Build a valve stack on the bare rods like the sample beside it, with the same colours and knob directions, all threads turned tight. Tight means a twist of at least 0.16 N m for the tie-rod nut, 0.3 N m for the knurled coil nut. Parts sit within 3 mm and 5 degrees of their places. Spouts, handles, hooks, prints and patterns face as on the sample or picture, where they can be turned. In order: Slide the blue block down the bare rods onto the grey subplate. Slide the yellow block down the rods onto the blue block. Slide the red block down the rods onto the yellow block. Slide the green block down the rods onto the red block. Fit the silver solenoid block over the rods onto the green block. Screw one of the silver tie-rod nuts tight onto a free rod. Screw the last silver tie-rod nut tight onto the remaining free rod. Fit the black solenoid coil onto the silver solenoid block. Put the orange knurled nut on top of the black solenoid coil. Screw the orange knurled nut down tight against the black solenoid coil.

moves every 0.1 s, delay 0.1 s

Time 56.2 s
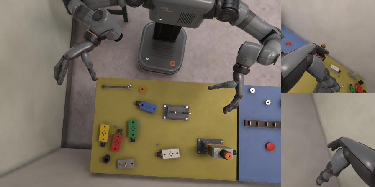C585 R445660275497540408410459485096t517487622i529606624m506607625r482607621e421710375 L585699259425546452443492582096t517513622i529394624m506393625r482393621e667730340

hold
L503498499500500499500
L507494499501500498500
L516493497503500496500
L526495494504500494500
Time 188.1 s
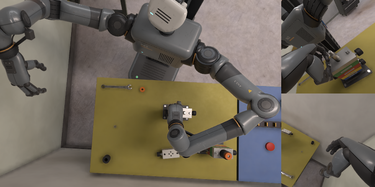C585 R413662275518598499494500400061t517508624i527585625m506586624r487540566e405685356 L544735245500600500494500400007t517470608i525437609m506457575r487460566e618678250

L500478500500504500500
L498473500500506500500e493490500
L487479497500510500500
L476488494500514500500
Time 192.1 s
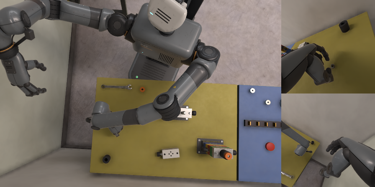C585 R413662275518598498494500400061t517508624i527585625m506586624r487540566e405685356 L464774223500600500443500582012t517473608i526434609m506456575r487460566e527684251

hold
L500503499500501500500
L500507499
L500510499500501501500i500501500
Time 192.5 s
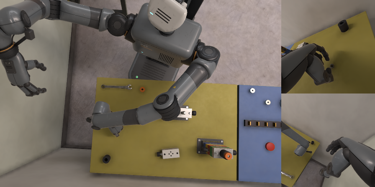C585 R413662275518598498494500400061t517508624i527585625m506586624r487540566e405685356 L464775223500600500444500583012t517473608i526434609m506456575r487460566e527685251

L500511499i500501500
L500509500t501497499i500502499m500500499
L500507500t500499500i500501500m500499500
L500504500
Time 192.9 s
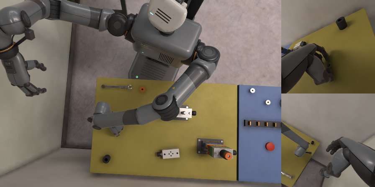C585 R413662275518598499494500400061t517508624i527585625m506586624r487540566e405685356 L464780223499600500445500583010t517472607i526435608m506456574r487460566e526687251

L500502500m500500501
L500501500
Lt500498500i500502500
Lt500496500i500505500
Lt500496500
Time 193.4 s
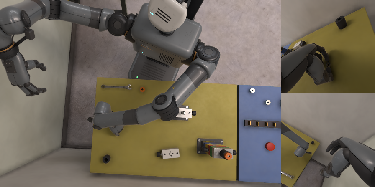C585 R413662275518598498494500400061t517508624i527585625m506586624r487540566e405685356 L464781223499600500445500583008t517471607i525436609m506456575r487460566e526688251

Li500504500
Lt500498500i500504500
Li500504500
Lt500502500i500501500m500500499
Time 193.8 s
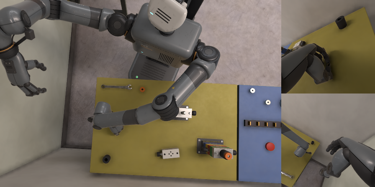C585 R413662275518598498494500400061t517508624i527585625m506586624r487540566e405685356 L464781223499600500445500583003t517468607i525442609m506456575r487460566e526688251

Lt501499499i500502499m500500498r500499499
Lt501496498i500504498m500500497r500500497
Lm500500497
Lt501494498i500505498m500500497r500500497
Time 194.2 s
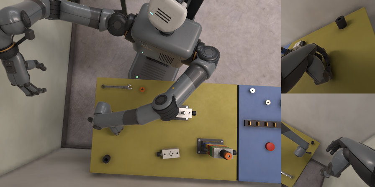C585 R413662275518598499494500400061t517508624i527585625m506586624r487540566e405685356 L464781223499600500445500583002t517468607i525443608m506456572r487460564e526688251

Lm500500497r500500497
Li500506498m500500497r500500497
Lm500500497r500500497
Lm500500497r500500497
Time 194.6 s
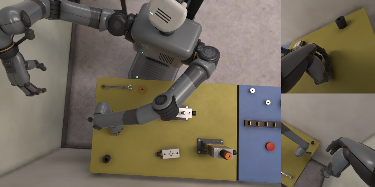C585 R413662275518598498494500400061t517508624i527585625m506586624r487540566e405685356 L464781223499600500445500583002t517468607i525443609m506456568r487460560e526688251

L500500500
L500494500m500500497r500499498
L500486500
L502473500
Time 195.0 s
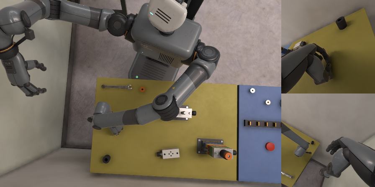C585 R413662275518598499494500400061t517508624i527585625m506586624r487540566e405685356 L463779223499600500445499583002t517468607i525443609m506456565r487459558e526687251

L504463501m500499498r500499499
L506454501
L509449502
L513448503
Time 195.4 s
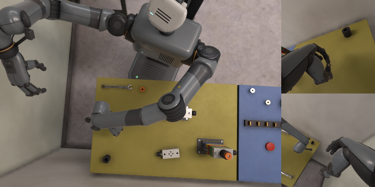C585 R413662275518598498494500400061t517508624i527585625m506586624r487540566e405685356 L465762223499600500445499583002t517468607i525443609m506455563r487458557e531677251

L517450503
L522452504500500499500
L526453505
L530456506
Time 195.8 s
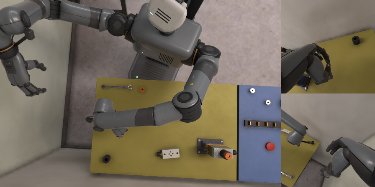C585 R413662275518598498494500400061t517508624i527585625m506586624r487540566e405685356 L474740225499600499445500584002t517468607i525443609m506455563r487458557e542663251

L534459507e537473507
L538464508
L542467508
L545472509
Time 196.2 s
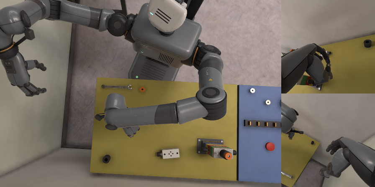C585 R413662275518598498494500400061t517508624i527585625m506586624r487540566e405686356 L489722229499600499445500584002t517468607i525443609m506455563r487458557e559652253

L547478509500500499500
L544487509
L537495508
L525503505
